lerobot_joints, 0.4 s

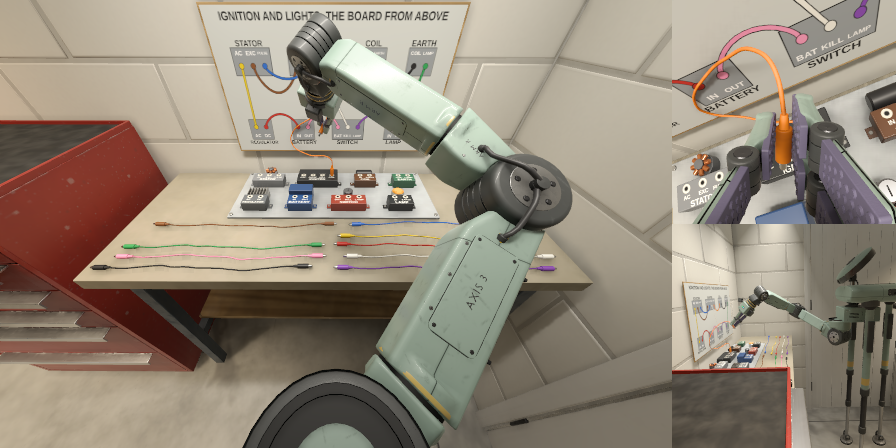R joints 47 110 -66 95 -104 82 76, 868 33 226, 73 0 -69, -28 -91 -30, 11. Torso joints 482. Base. Head 0 43. Camera 239 0 437, 73 0 -68, 0 -100 0
{"j1.pos": 47.3, "j2.pos": 110.1, "j3.pos": -66.4, "j4.pos": 94.6, "j5.pos": -104.2, "j6.pos": 81.7, "j7.pos": 75.8, "grip.pos": 9, "t1.pos": 482.0, "forward.pos": 0.0, "left.pos": 0.0, "turn_left.pos": 0.0, "pan.pos": 0.1, "tilt.pos": 43.0}

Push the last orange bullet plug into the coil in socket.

{"j1.pos": 55.7, "j2.pos": 105.3, "j3.pos": -67.2, "j4.pos": 94.2, "j5.pos": -113.5, "j6.pos": 67.7, "j7.pos": 58.9, "grip.pos": 0, "t1.pos": 481.9, "forward.pos": 0.1, "left.pos": 0.0, "turn_left.pos": 0.0, "pan.pos": 0.1, "tilt.pos": 43.0}
